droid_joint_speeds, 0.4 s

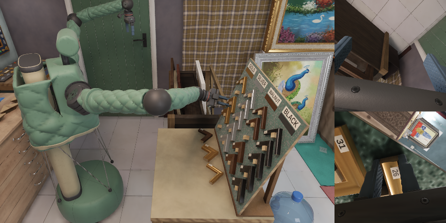R joints -51 120 38 110 21 -64 152, 879 -532 973, 83 -47 -29, 53 52 67, 25. L joints 150 60 -120 108 124 -104 45, 609 377 1240, 0 0 -100, 0 100 0, 110. Torso joints 511. Base. Camera -27 -1444 1689, 40 75 -54, 88 -47 -1

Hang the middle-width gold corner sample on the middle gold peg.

[0.01, 0.00, 0.00, 0.01, 0.01, 0.00, -0.01, 0.64, 0.00, 0.00, 0.00, 0.00, 0.00, 0.00, 0.00, 0.00, 0.000, 0.000, 0.000, 0.000]
